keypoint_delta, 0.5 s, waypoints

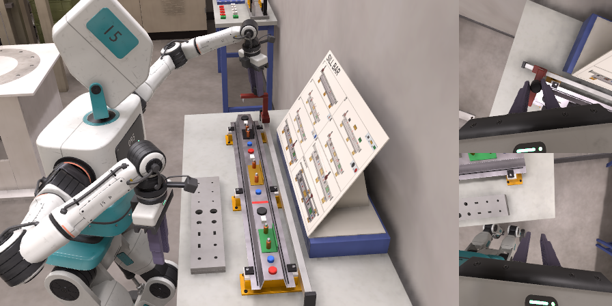R -178 768 764, 0 100 0, -18 0 -98, 27. L 87 808 1679, 12 99 9, 54 1 -84, 30. Base. Camera 982, -2 55 84, 100 3 0

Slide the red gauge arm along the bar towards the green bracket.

R500500500 L513501296483500521515501471 B500500500
